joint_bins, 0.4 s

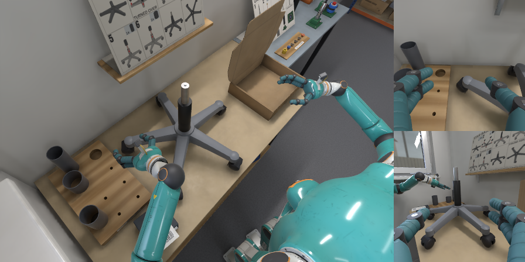R joints 18 57 14 107 141 -55 20, 470 -259 273, 40 91 9, 92 -40 0, 95, tips 0 -57 146, 12 55 147, -12 55 147. L joints 45 69 -14 123 27 -76 148, 599 356 243, 87 17 -46, 18 -98 -1, 83, tips 0 50 146, 12 -50 147, -12 -49 147. Torso joints 437. Base. Camera 205 408 943, 39 -33 -86, -57 -82 6

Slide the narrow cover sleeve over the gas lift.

128 127 127 127 128 128 127 192 128 128 128 128 128 128 128 128 128 119 131 133 70 128 172 113 168 128 128 128 128 128 128 128 128 128 129 128 128 128
